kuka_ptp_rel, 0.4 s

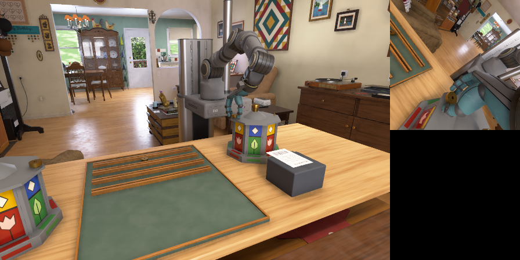R joints -6 55 -32 62 9 102 151, 474 -124 161, 1 0 -100, -99 -13 -1, 31, tips 13 17 105, 20 61 105, 5 60 105. Torso joints 581. Base. Camera 1178 -589 381, -87 38 -32, 40 92 -2

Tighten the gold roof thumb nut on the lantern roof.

PTP_REL {A1 -9.26, A2 -15.91, A3 2.31, A4 25.47, A5 -22.33, A6 -28.75, A7 -25.16}
GRIP(30.8)
